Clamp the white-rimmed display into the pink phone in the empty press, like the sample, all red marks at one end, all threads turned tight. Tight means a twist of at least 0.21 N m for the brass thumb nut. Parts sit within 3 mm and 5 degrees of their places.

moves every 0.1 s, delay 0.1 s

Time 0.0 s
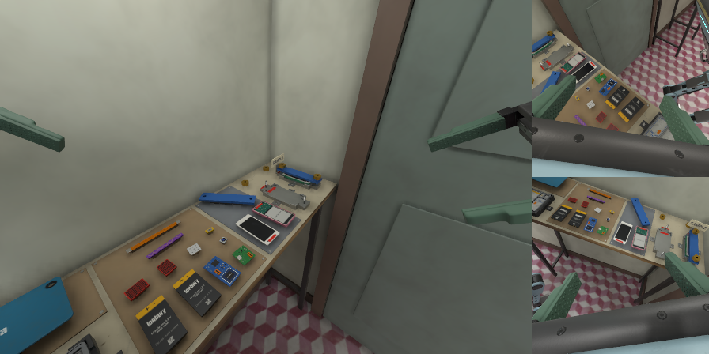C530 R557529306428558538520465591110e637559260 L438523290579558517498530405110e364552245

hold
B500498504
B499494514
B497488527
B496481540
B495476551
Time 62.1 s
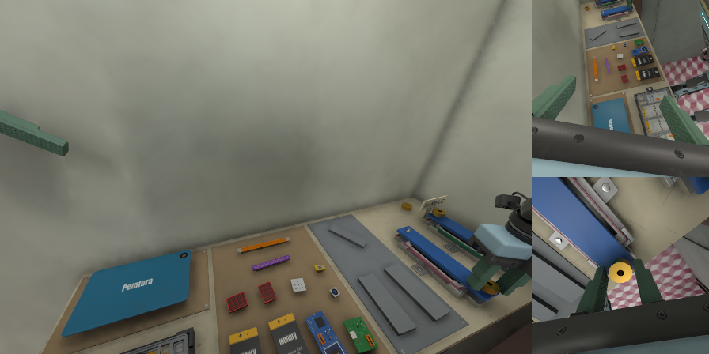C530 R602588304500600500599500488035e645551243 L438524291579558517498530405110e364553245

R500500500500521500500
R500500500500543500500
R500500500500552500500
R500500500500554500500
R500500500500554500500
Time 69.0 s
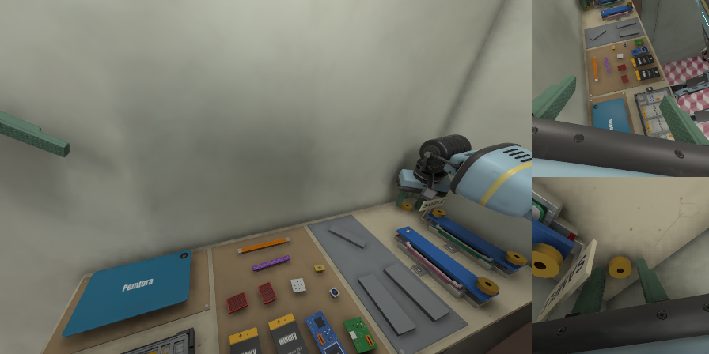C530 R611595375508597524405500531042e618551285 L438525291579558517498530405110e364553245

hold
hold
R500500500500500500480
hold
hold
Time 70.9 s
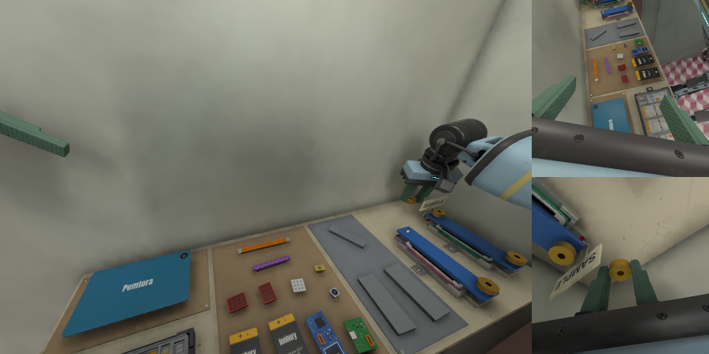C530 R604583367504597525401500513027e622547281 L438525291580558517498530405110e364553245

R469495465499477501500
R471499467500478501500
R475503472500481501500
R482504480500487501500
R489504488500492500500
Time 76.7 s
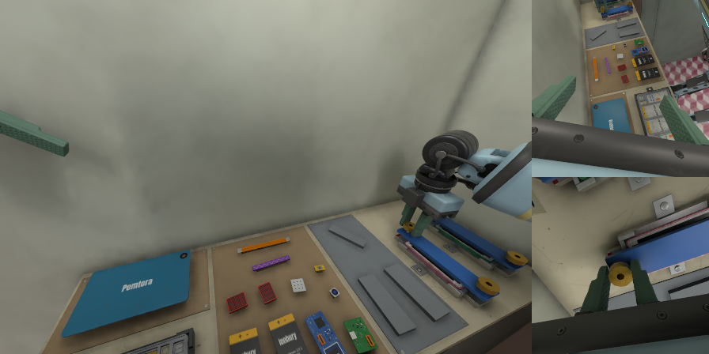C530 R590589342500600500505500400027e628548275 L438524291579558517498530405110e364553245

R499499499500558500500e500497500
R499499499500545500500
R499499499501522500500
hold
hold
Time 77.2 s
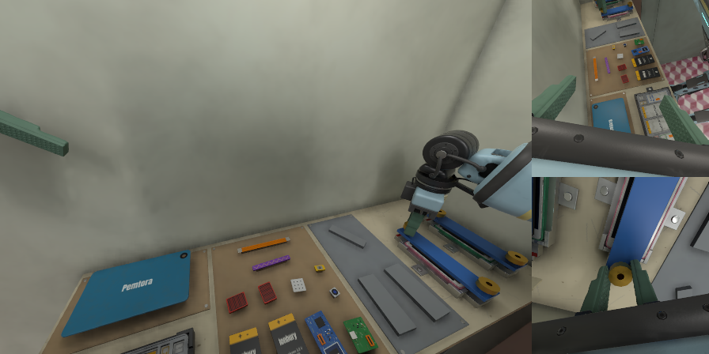C530 R590588341500600500436500423028e628548275 L438524291579558517498530405110e364553245

hold
hold
R499499500500475500510
R499499500500450500507
R499499499500441500500
R500500500499441500500
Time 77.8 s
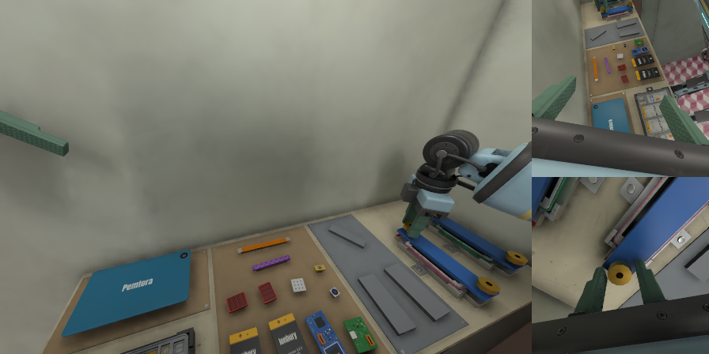C530 R590588342499600500478500402035e628548276 L438524291579558517498530405110e364553245

R500500500499441500500
R500500500500441500500e501496499
R500500500500441500500
R500500500500442500500
R500501500500441500500
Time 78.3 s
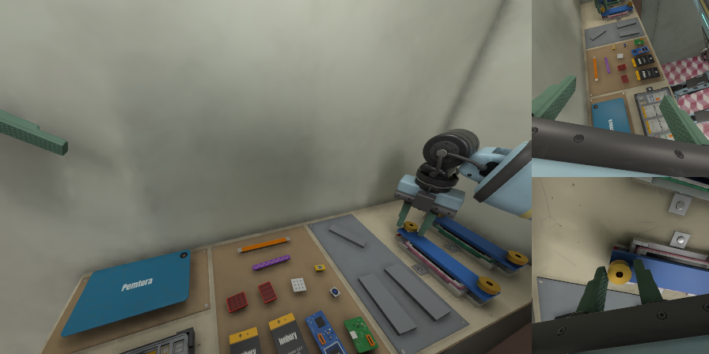C530 R590588341500600500578500437035e628547276 L438524291579558517498530405110e364553245

R500500500500441500500
R500499500500441500500
R500500500499441500500
R500500500499441500500e499497501
R500500500500442500500
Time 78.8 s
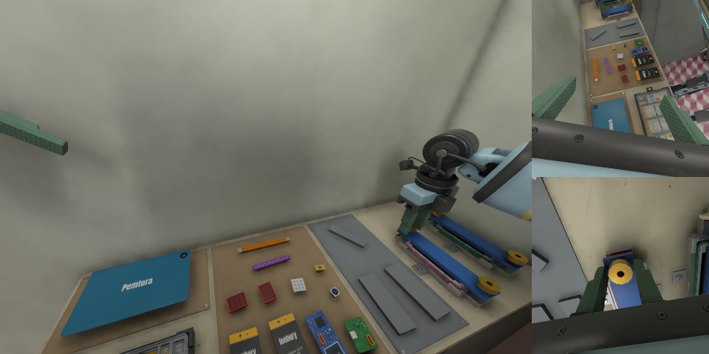C530 R590588341500600500591500541035e628548276 L438524291579558517498530405110e364553245

R500500500500441501500
R500501500499441500500
R500500500499441500500
R500500500500441500500
R500500500500441501500e501498499
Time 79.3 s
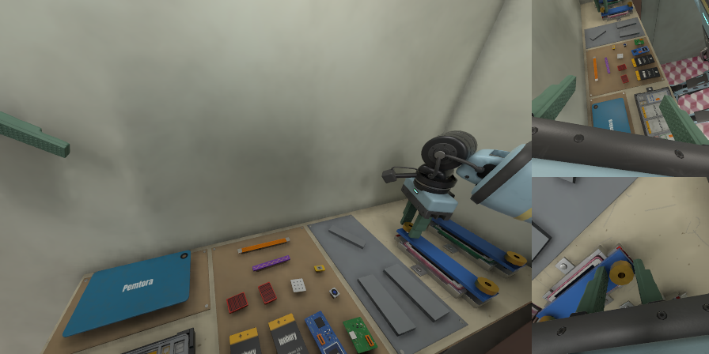C530 R590589342500600500504500600035e628549276 L438525291579558517498530405110e364554245

R500500500500441500500
R500499500500441500500
R500500500499441500500
R500500500499441500500
R500500500500441500500e501497499
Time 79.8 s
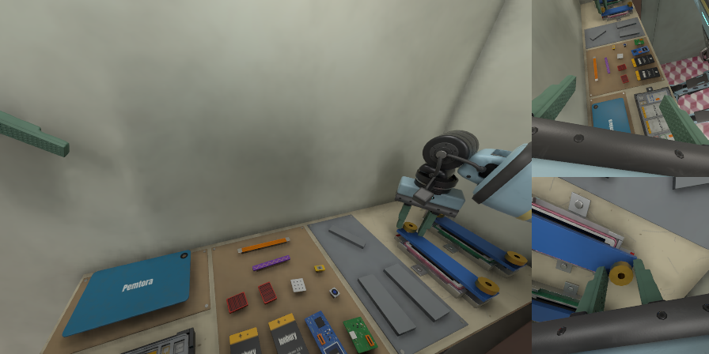C530 R590588342500600500408500538035e628549276 L438525291579558517498530405110e364553245

R500500500500441500500
R500500500500445500500
R500500500499466500500
R500500500500492500488
R500500500500523500500
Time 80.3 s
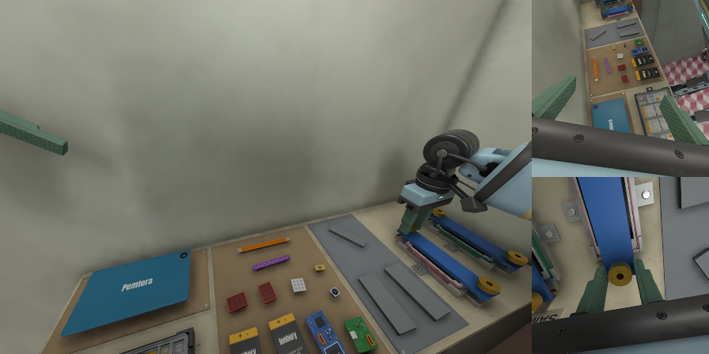C530 R590588341499600500406499467032e628548275 L438524291579558517498530405110e364553245

R500500500500547500500
R500500500500557500500
R500500500500559500500e500498500
R500500500500559500492
R500500500500559499500
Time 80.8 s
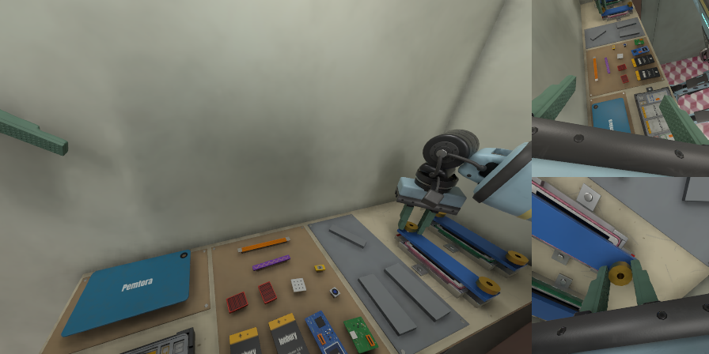C530 R590588342499600500421499561028e628548276 L438524291580558517498530405110e364553245

R500500500500559499500
R501500499501559500500
R501500499501560500500e501497499
R501500499500559500500
R501500499500559500500
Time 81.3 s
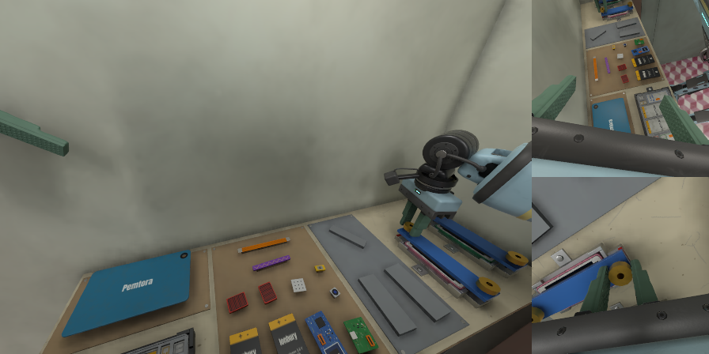C530 R590589342499600500509500600028e628548275 L438525291580558517498530405110e364553245

R501500499500559499500
R501500498500559499500
R501499498500559500500e501498499
R500499498500559500500
R500499498500559499500
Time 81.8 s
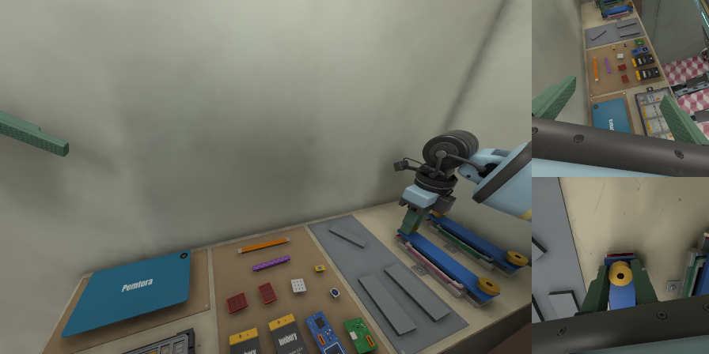C530 R590588342499600500593501537028e628548275 L438524291579558517498530405110e364553244

R500499498500559500500
R500499498500559500500
R500499498500559500500e500498500
R500499498500559500500
R499499498500559500500
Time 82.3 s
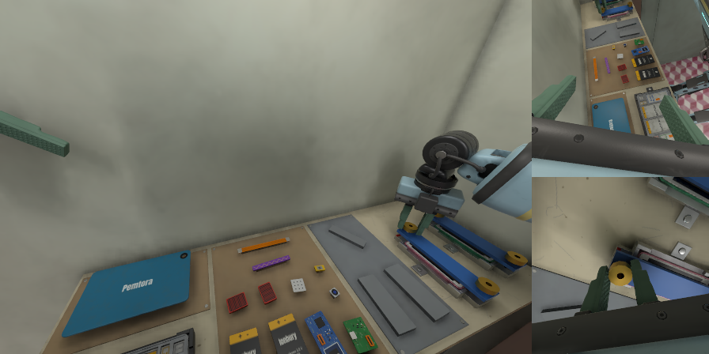C530 R590589342500600501574501433028e628549275 L438525291580558517498530405110e364554245

R499499498500559500500
R499499498500559500500e501498499
R499499498500559500500
R499499499500558500500
R499499499500554500500
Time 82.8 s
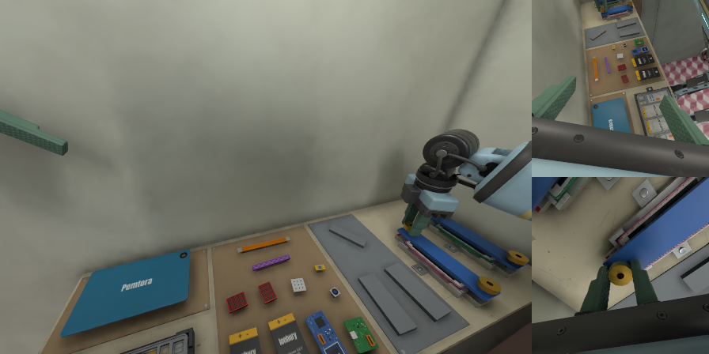C530 R590588341500600500473500404028e628547275 L438524290579558517498530405110e364553245

R499499499500535500500
hold
hold
hold
R499499499500475500510
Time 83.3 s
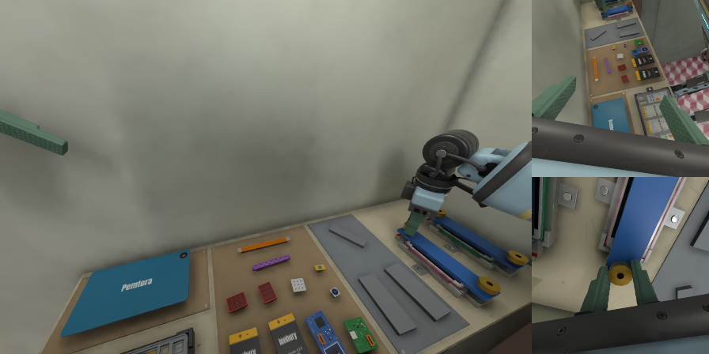C530 R590588341500600500436500423028e628548276 L438524290579558517498530405110e364553245

R499499499500451500507e500497500
R499499499500441500500
R500500500500441500500
R501501500499441500500
R500500500499441500500
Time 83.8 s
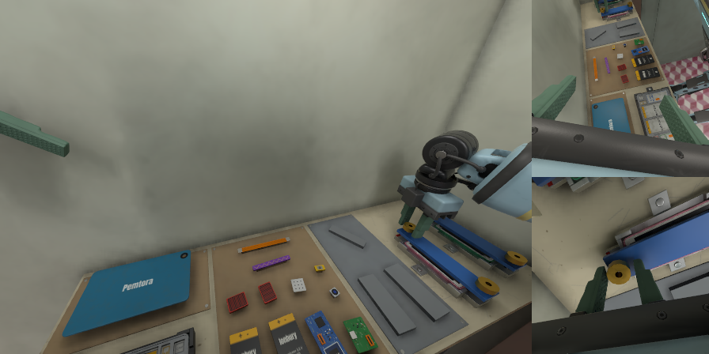C530 R590588341500600500522500402035e628548276 L438525291580558517498530405110e364553245

R500500500500441500500
R500500500500441501500e501497499
R500500500500441501500
R500499501500441500500
R500500500500441500500
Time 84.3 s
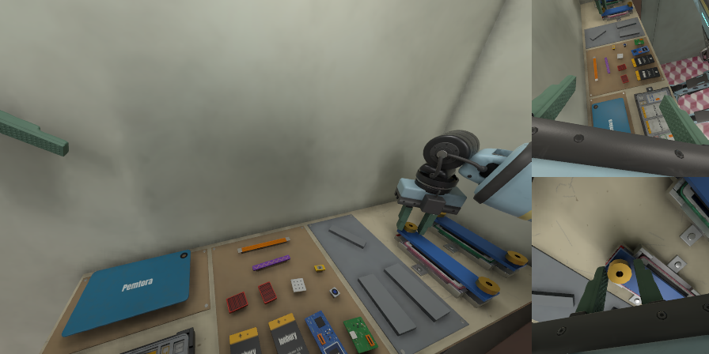C530 R590588341499600500599501487035e628548275 L438524291579558517498530405110e364553245

R500500500500441500500
R500500500500441500500
R500500500500441500500e500498500
R500500500499441500500
R500500500499442500500
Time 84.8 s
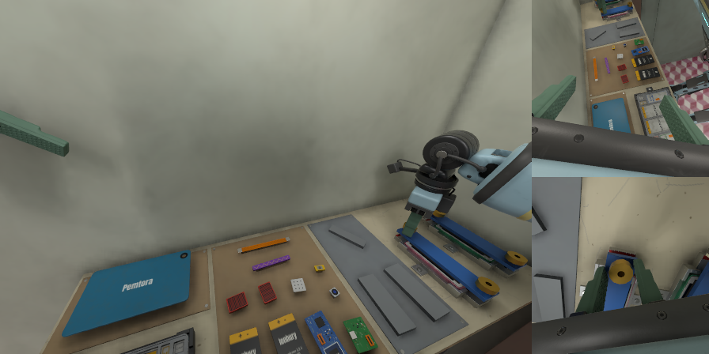C530 R590588342500600500556500583035e628548276 L438525291580558517498530405110e364553245

R500501500500441500500
R500500500500441500500
R500500500500441500500e501497499
R500500500500441500500
R500499500499441500500
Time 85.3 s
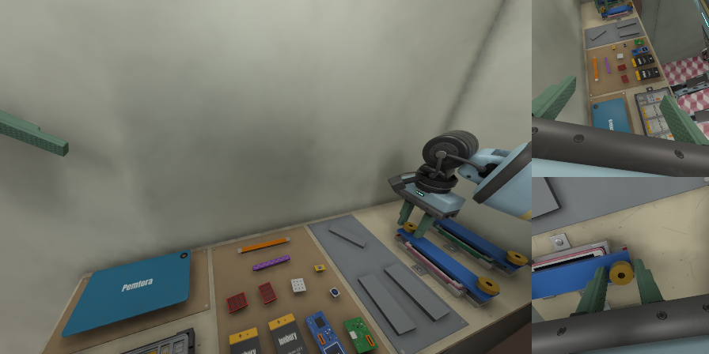C530 R590588341500600500461500592035e628548275 L438524291579558517498530405110e364553245

R500499500499441500500
R500500500500441500500
R500500500500441500500
R500500500499441500500e499497501
R500501500499445500500
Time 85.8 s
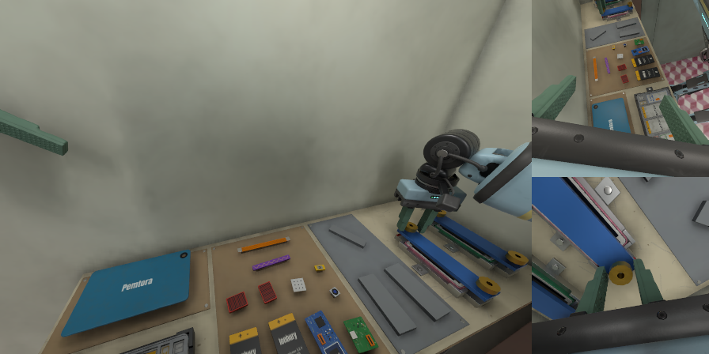C530 R590588341500600500400500506035e628548275 L438524291579558517498530405110e364553245

R500500500500466500500
R500500500500492500488
R500500500500523500500
R500500500500547500500
R500500500500557500500
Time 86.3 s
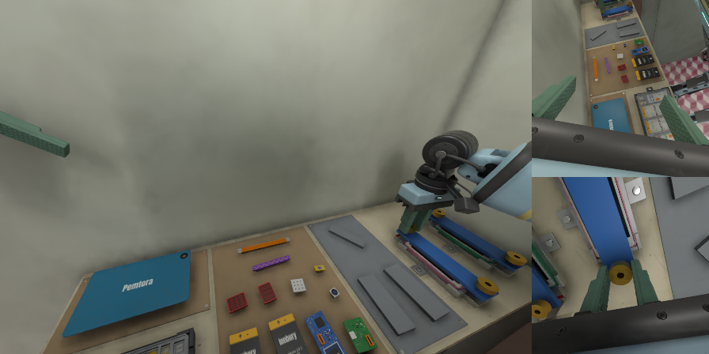C530 R590589342500600500400500500028e628548276 L438525291579558517498530405110e364554245

R500500500501559500500e501498499
R500500500501559500492
R500500500500559500500
R500500500500559500500
R501500500500559500500
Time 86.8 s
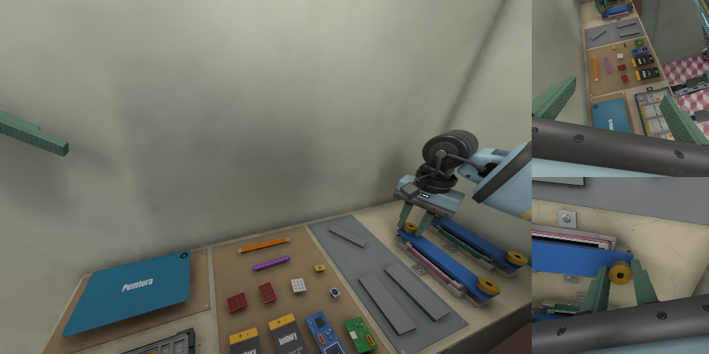C530 R590588342500600500445500584028e628548276 L438524291579558517498530405110e364553245

R501500499500559500500e501497499
R501500499500560500500
R501500499500560499500
R501500499500559499500
R501500498500559500500
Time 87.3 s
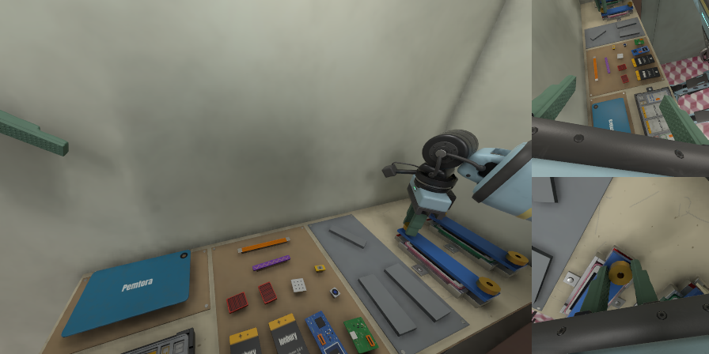C530 R590588342500600500551500586028e628548276 L438524291579558517498530405110e364553245

R501500498500559500500
R501500498500559499500e500498500
R500500498500559499500
R500500498500559500500
R500500498500559500500
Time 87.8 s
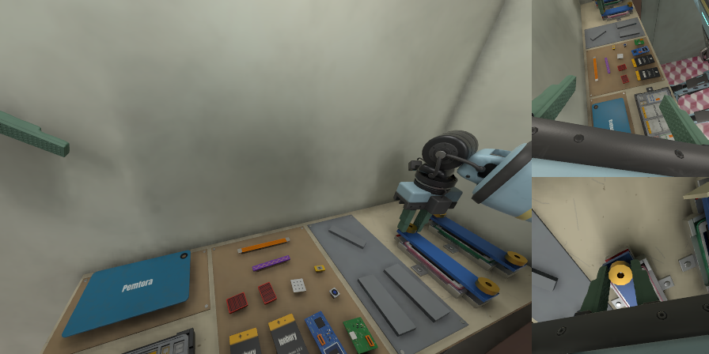C530 R590589342500600501600501493028e628548276 L438525291580558517498530405110e364553245

R500500498500559500500
R500500498500559500500e501497499
R499500498500559500500
R499500498500558500500
R499500498500559500500
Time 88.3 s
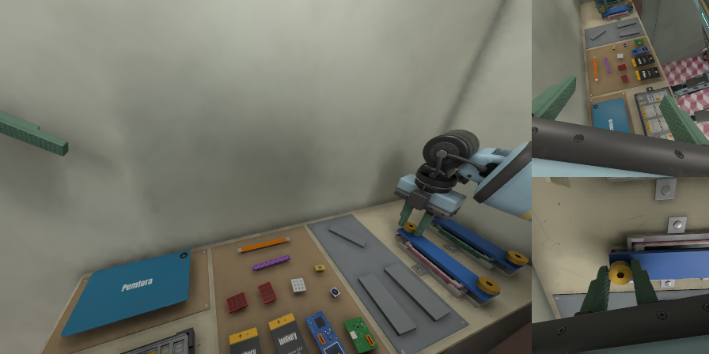C530 R590588342500600501538501408028e628548275 L438524291579558517498530405110e364553245

R499499498500559501500
R499499499500559501500
R499499499500555500500e500496500
R499499499500534500500
R499499499500512500500
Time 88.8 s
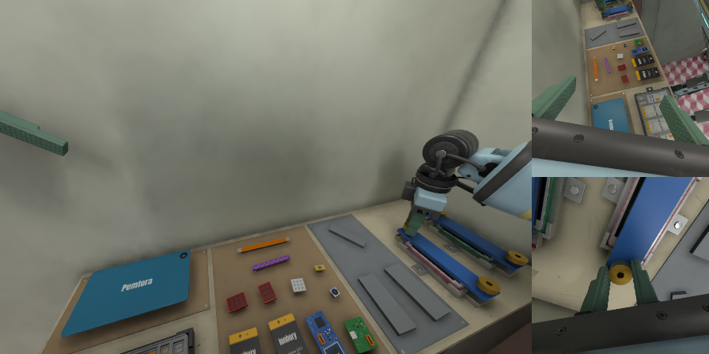C530 R590588342500600500438500422028e628547275 L438524291579558517498530405110e364553245

hold
hold
R499499499500475500510
R499499499500450500507
R499499499500441500500
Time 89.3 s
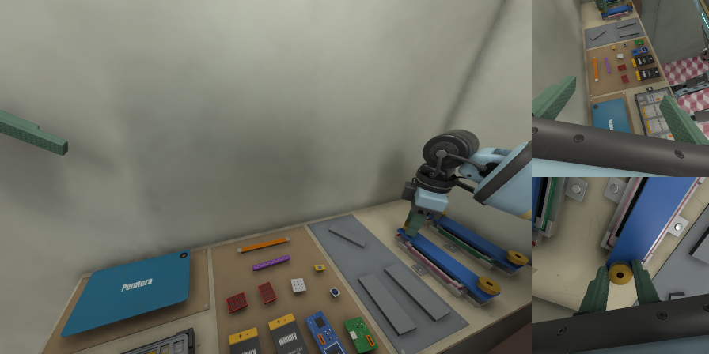C530 R590588341500600500467500405035e628547275 L438524291579558517498530405110e364553245

R500500500499441500500
R501501501499441500500
R500501501500441500500
R500500500500441500500e500497500
R500499500500441500500
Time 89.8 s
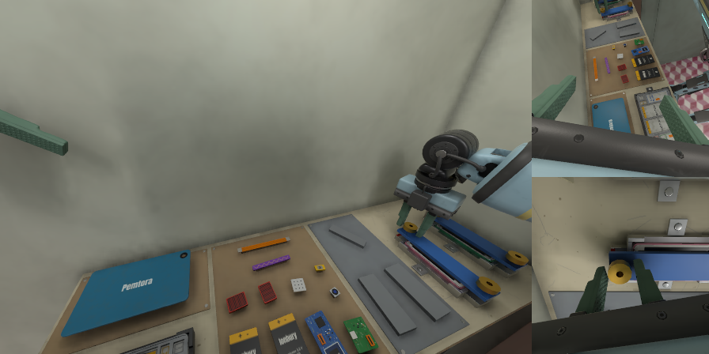C530 R590588341500600500562500421035e628548276 L438524291579558517498530405110e364553245

R500500500500441501500
R500501499499441500500
R500500500499441500500
R500500500500441500500
R500500500500441500500e501497499
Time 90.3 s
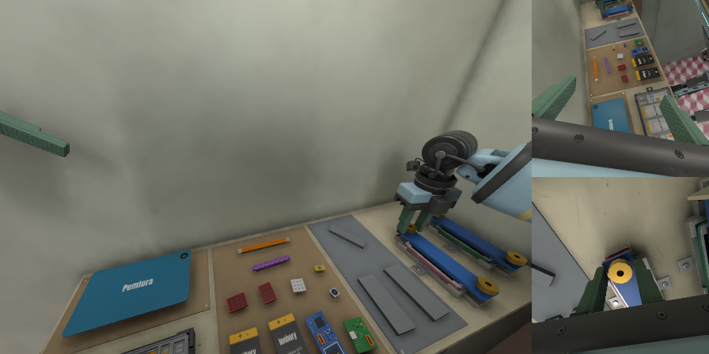C530 R590589342500600500598500520035e628549276 L438525291579558517498530405110e364554245

R500500500500441500500
R500499500500441500500
R500499500499441500500
R500500500499442500500
R500501500499441500500
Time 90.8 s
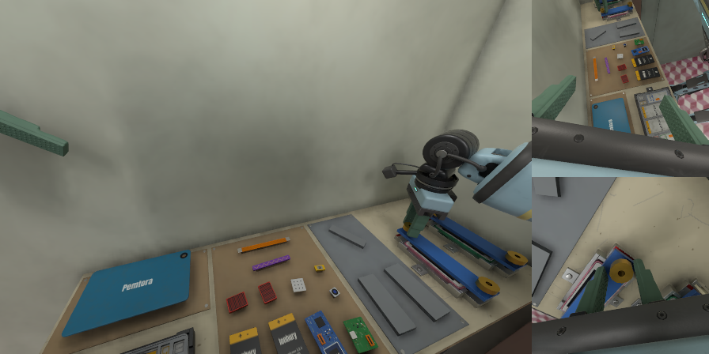C530 R590588341500600500526500597035e628548276 L438524291579558517498530405110e364553245

R500500500500441500500e501497499
R500500500500441501500
R500500500499441500500
R500500500499441500500
R500500501500441500500
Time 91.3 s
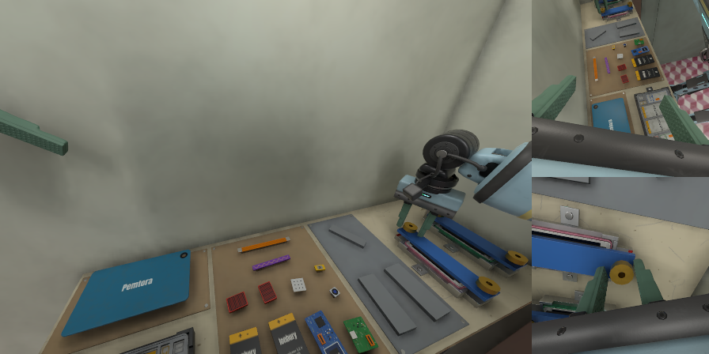C530 R590588341500600500425500566035e628547276 L438524291579558517498530405110e364553245

R500500500500441500500
R500500500500441500500e500497500
R500500500499445500500
R500500500499466500500
R500500500500492500488
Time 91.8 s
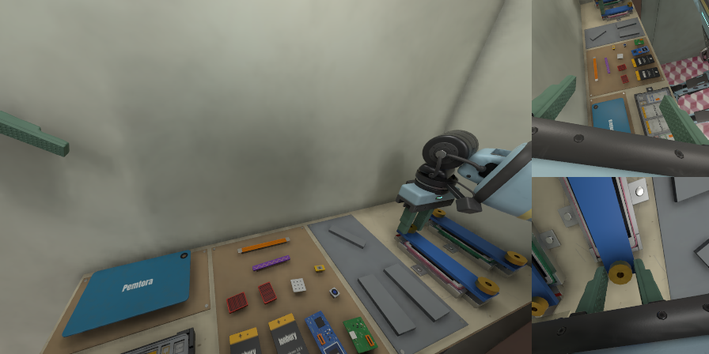C530 R590589342500600500406500466035e628548276 L438525291580558517498530405110e364553245

R500500500501523500500
R500500500500546500500
R500500499500556500492
R500500500500558500500
R500500500500558500500e500498500
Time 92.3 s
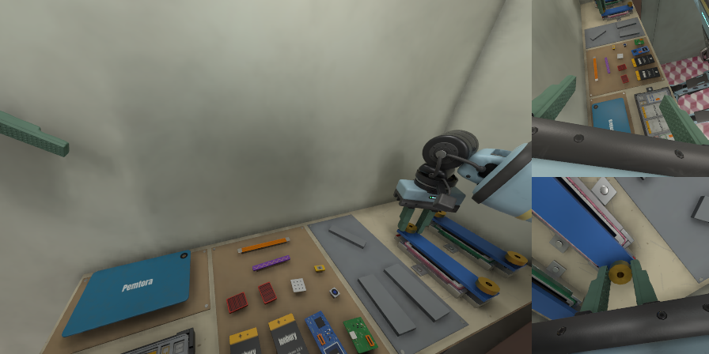C530 R590588342500600500405500532028e628548276 L438525291579558517498530405110e364553245

R500500500500558500500
R500500499501559500504
R500500499501559499500
R500500499500558500500e500499500
R500500499500558500500
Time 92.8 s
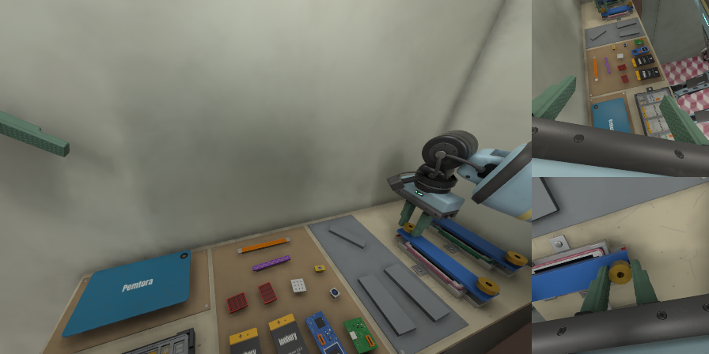C530 R590589342500600500485500599028e628548276 L438525291579558517498530405110e364553245

R501500499500558500500
R501500499500558500500
R501500499500558500500e501498499
R500500498500558500500
R500500498500559500500
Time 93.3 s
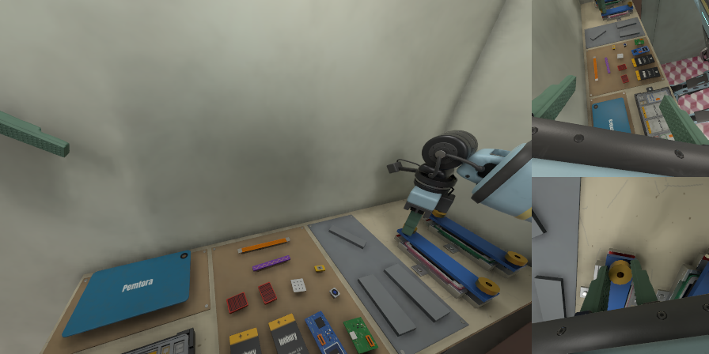C530 R590588342499600500580501560028e628548276 L438525291579558517498530405110e364553245

R500500498500558499500
R500500498500558499500
R500500498500558500500e501499499
R500500498500558500500
R500499498500558500500
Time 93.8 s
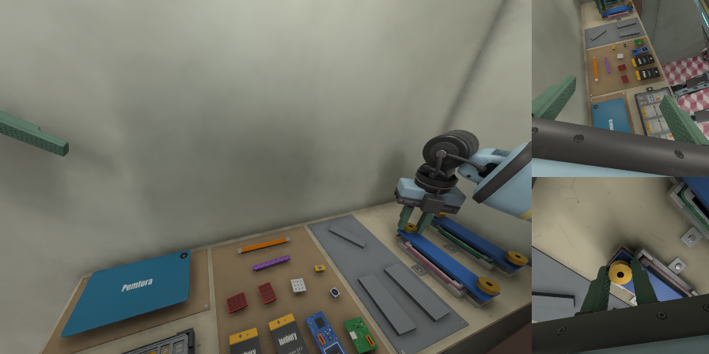C530 R590588342499600500590501456028e628548275 L438524291579558517498530405110e364553245

R500499498500558500500
R499499498500558500500e500498500
R499499498500559500500
R499499499500558500500
R499499499500558500500
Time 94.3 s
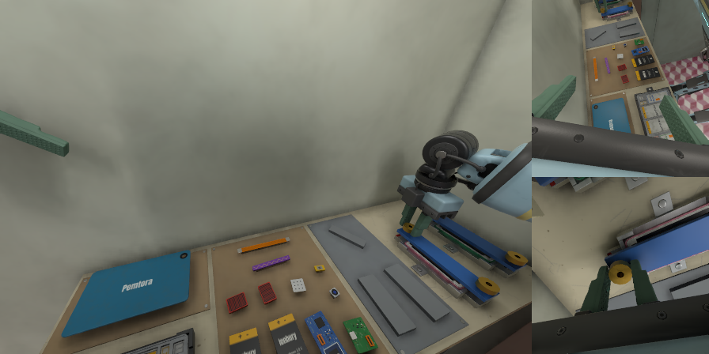C530 R590589342500600500502500400028e628548275 L438524291579558517498530405110e364553245

R499499499500554500500
R499499499500534500500e500497500
hold
hold
R499499499500500500500
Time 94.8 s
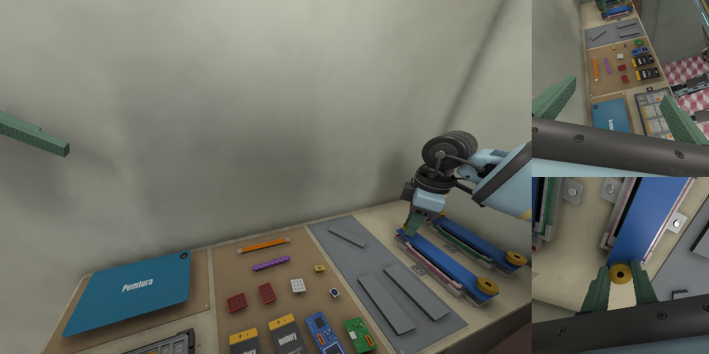C530 R590589342500600500443500418028e628548276 L438525291579558517498530405110e364553245

hold
hold
R499499499500477500510
R499499499500454500507
R499499499500445500500
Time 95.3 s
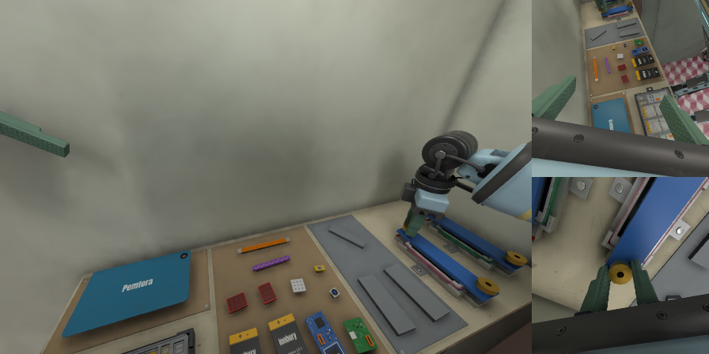C530 R590589342500600500462500408036e628548276 L438525291579558517498530405110e364554245

R500500500500445500500
R501500500500446500500
R500500500500446500500e501497499
R500500500499446500500
R500500500499446500500
